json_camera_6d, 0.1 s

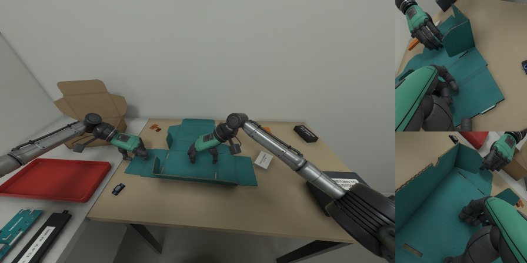R 25 120 540, 1 76 64, -100 -4 6, 70, tips 15 4 125, 21 89 125, 4 88 126, -12 90 122, -28 92 108. L -255 125 569, 16 78 61, -98 5 19, 31, tips 17 -14 107, 16 -77 108, 6 -44 74, -10 -41 66, -22 -39 60. Base. Head 7 29. Camera 451, -2 -78 -63
{"right": {"position": [0.025, 0.120, 0.540], "rotation": [-0.070, 0.643, -0.762, -0.997, -0.036, 0.062], "gripper": 0.070, "thumb": [0.015, 0.004, 0.125], "index": [0.021, 0.089, 0.125], "middle": [0.004, 0.088, 0.126], "ring": [-0.012, 0.090, 0.122], "little": [-0.028, 0.092, 0.108]}, "left": {"position": [-0.255, 0.125, 0.569], "rotation": [-0.113, 0.630, -0.769, -0.980, 0.055, 0.190], "gripper": 0.031, "thumb": [0.017, -0.014, 0.107], "index": [0.016, -0.077, 0.108], "middle": [0.006, -0.044, 0.074], "ring": [-0.010, -0.041, 0.066], "little": [-0.022, -0.039, 0.060]}, "base": [0.000, 0.000, 0.000], "head": [0.122, 0.497]}

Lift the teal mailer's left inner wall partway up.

{"right": {"position": [0.026, 0.129, 0.547], "rotation": [-0.066, 0.637, -0.768, -0.998, -0.034, 0.058], "gripper": 0.068, "thumb": [0.013, 0.009, 0.124], "index": [0.021, 0.089, 0.125], "middle": [0.003, 0.095, 0.126], "ring": [-0.012, 0.090, 0.122], "little": [-0.027, 0.091, 0.108]}, "left": {"position": [-0.250, 0.120, 0.567], "rotation": [-0.122, 0.628, -0.768, -0.947, 0.158, 0.280], "gripper": 0.028, "thumb": [0.016, -0.017, 0.106], "index": [0.016, -0.077, 0.108], "middle": [0.006, -0.044, 0.075], "ring": [-0.010, -0.041, 0.066], "little": [-0.021, -0.039, 0.060]}, "base": [0.000, 0.000, 0.000], "head": [0.122, 0.497]}
